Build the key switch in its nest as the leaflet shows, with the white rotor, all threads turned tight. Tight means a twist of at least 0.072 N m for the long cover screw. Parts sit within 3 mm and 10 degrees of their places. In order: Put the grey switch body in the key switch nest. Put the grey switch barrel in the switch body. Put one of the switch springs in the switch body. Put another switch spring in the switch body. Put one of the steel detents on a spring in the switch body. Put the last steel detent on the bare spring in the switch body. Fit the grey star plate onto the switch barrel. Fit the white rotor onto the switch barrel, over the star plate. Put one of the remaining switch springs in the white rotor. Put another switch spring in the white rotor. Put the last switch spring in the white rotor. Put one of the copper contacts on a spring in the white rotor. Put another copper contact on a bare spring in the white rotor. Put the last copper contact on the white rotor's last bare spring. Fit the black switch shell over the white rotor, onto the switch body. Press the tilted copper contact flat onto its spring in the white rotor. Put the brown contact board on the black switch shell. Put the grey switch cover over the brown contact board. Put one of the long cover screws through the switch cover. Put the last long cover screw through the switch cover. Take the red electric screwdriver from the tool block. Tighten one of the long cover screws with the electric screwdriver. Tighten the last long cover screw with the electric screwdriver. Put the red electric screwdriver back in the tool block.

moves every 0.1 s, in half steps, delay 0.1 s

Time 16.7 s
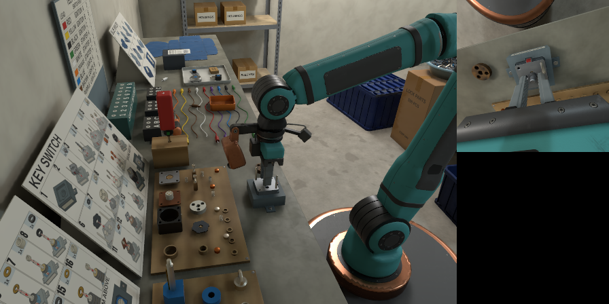C533 R522638432498600500514501401020

R487432500500498500500
R463416499500496500500
R426426496501492498500
R391452494501488498500
R370482494501484498500
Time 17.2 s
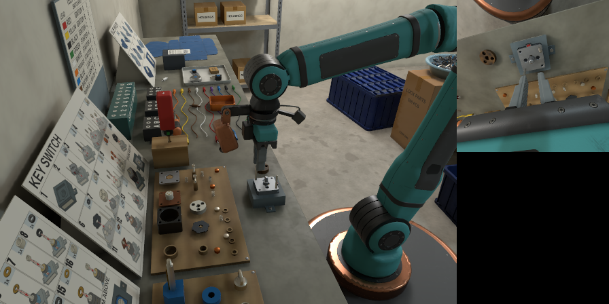C533 R512625431498600500518501402020

R359506495501484498500
R371532497501486498500
R394558497501488498500
R427578499
R461584499500494500500
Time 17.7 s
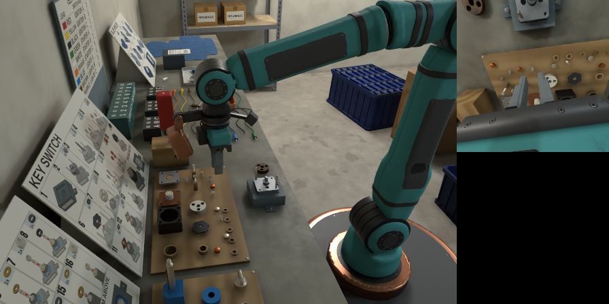C533 R488632430500600501527500404020

R485570500
hold
R502516501
hold
hold
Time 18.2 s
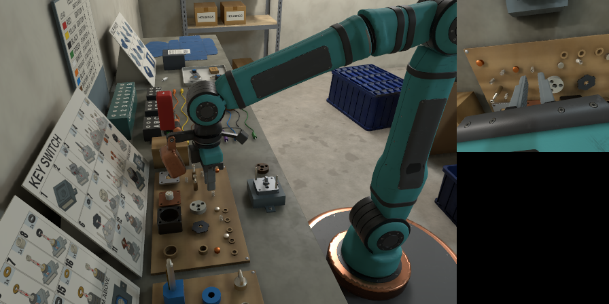C533 R485641430500600500528500404020

hold
R501514498500500500494
R501528498
R501536498
R502532499
R502518499499500502500
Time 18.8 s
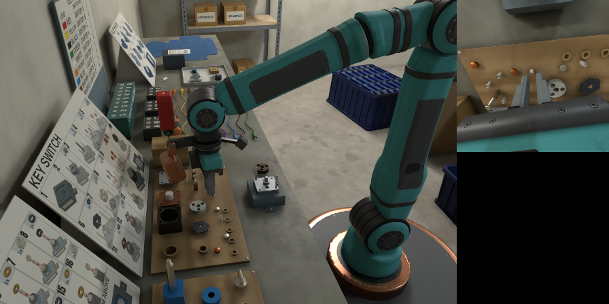C533 R485646430500600501528500404014

hold
hold
hold
R502498501500500500486
hold
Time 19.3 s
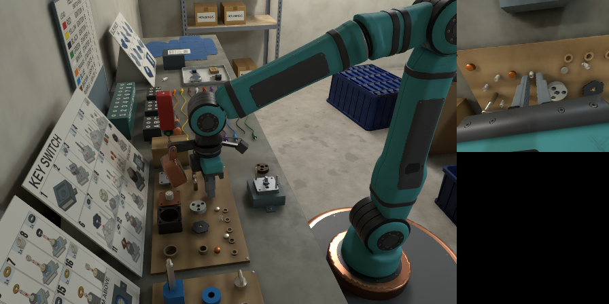C533 R485647430500600500528500404007

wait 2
R502494501
R502474501
R502448501
R506412500500498500500
R515392498500492500500
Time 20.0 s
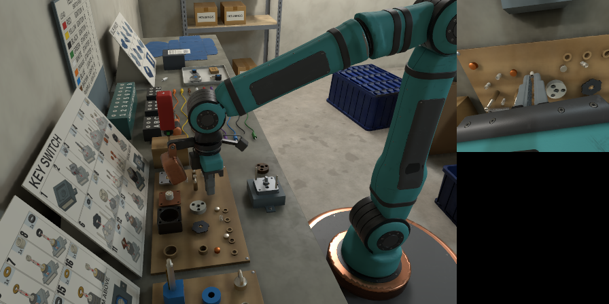C533 R485643430500600500528500404007

R533400495500480500500
R552424495500468500500
R567454493500458500500
R573472493500454500500
R575484493500454500500
